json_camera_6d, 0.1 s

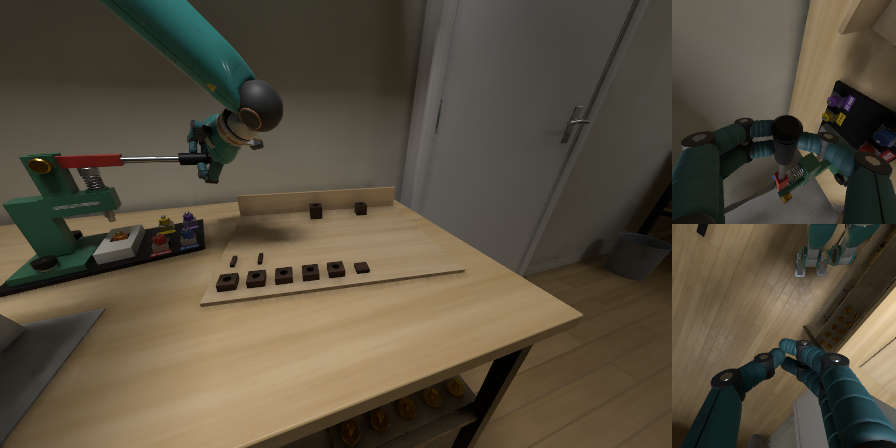R 352 -28 -99, 0 90 44, -80 -27 54, 0, tips 0 -7 145, 12 3 146, -12 3 146. L -301 -141 491, -78 17 60, 18 98 -5, 17, tips 0 19 129, 12 -14 130, -12 -15 130. Base. Head 37 26. Camera 268, 0 -90 -44
{"right": {"position": [0.352, -0.028, -0.099], "rotation": [-0.599, 0.352, -0.720, -0.801, -0.268, 0.535], "gripper": 0.000, "thumb": [0.000, -0.007, 0.145], "index": [0.012, 0.003, 0.146], "middle": [-0.012, 0.003, 0.146]}, "left": {"position": [-0.301, -0.141, 0.491], "rotation": [0.602, -0.076, 0.795, 0.184, 0.982, -0.046], "gripper": 0.017, "thumb": [0.000, 0.019, 0.129], "index": [0.012, -0.014, 0.130], "middle": [-0.012, -0.015, 0.130]}, "base": [0.000, 0.000, 0.000], "head": [0.644, 0.454]}

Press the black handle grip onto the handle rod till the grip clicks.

{"right": {"position": [0.352, -0.028, -0.099], "rotation": [-0.599, 0.352, -0.720, -0.801, -0.268, 0.535], "gripper": 0.000, "thumb": [0.000, -0.006, 0.145], "index": [0.012, 0.002, 0.146], "middle": [-0.012, 0.002, 0.146]}, "left": {"position": [-0.306, -0.140, 0.489], "rotation": [0.601, -0.076, 0.795, 0.184, 0.982, -0.045], "gripper": 0.002, "thumb": [0.000, 0.004, 0.121], "index": [0.012, -0.001, 0.123], "middle": [-0.012, -0.002, 0.124]}, "base": [0.000, 0.000, 0.000], "head": [0.644, 0.454]}
